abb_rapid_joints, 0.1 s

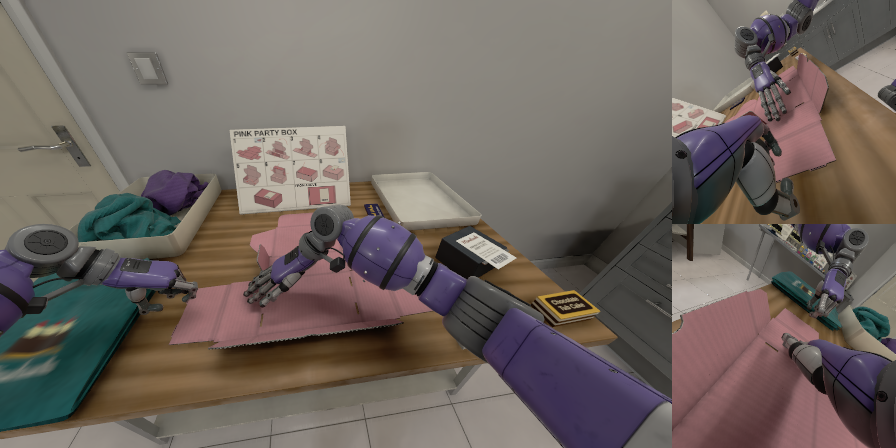R joints 86 15 -56 76 75 -75 -43, 535 45 7, 0 -3 -100, 0 100 -3, 28, tips 55 104 74, 27 140 101, 5 154 102, -17 145 97. L joints 79 59 -47 79 107 -74 -69, 525 297 33, 2 -7 -100, -24 97 -7, 22, tips 17 -21 107, 17 -73 108, 6 -43 75, -10 -40 66. Torso joints 367. Base. Camera 192 -11 462, 80 -11 -59, -13 -99 0
T_ROB_R: MoveAbsJ [86.3,14.7,-56.5,76.3,74.9,-75.0,-43.2], vmax, fine, tool0;
T_ROB_R: g_MoveTo 28.4;
T_ROB_R: Set_thumb [55.4,103.7,73.9];
T_ROB_R: Set_index [26.6,140.5,100.8];
T_ROB_R: Set_middle [4.6,153.7,101.7];
T_ROB_R: Set_ring [-17.4,145.3,97.1];
T_ROB_L: MoveAbsJ [79.1,59.1,-47.4,79.4,107.1,-74.0,-68.9], vmax, fine, tool0;
T_ROB_L: g_MoveTo 22.1;
T_ROB_L: Set_thumb [16.5,-20.9,106.7];
T_ROB_L: Set_index [16.5,-72.6,107.8];
T_ROB_L: Set_middle [6.2,-43.5,74.6];
T_ROB_L: Set_ring [-10.0,-39.9,65.6];
Set_torso [366.9];
Set_base [0.0,0.0,0.0];

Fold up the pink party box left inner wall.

T_ROB_R: MoveAbsJ [84.4,14.4,-57.0,74.4,74.3,-72.9,-45.6], vmax, fine, tool0;
T_ROB_R: g_MoveTo 28.2;
T_ROB_R: Set_thumb [55.5,103.6,74.0];
T_ROB_R: Set_index [26.3,143.3,97.0];
T_ROB_R: Set_middle [4.8,153.3,102.2];
T_ROB_R: Set_ring [-17.8,145.5,96.8];
T_ROB_L: MoveAbsJ [77.9,58.2,-47.6,78.4,106.6,-72.8,-70.2], vmax, fine, tool0;
T_ROB_L: g_MoveTo 21.8;
T_ROB_L: Set_thumb [16.7,-21.0,106.7];
T_ROB_L: Set_index [16.4,-72.5,107.8];
T_ROB_L: Set_middle [6.1,-44.2,74.7];
T_ROB_L: Set_ring [-9.8,-40.5,66.2];
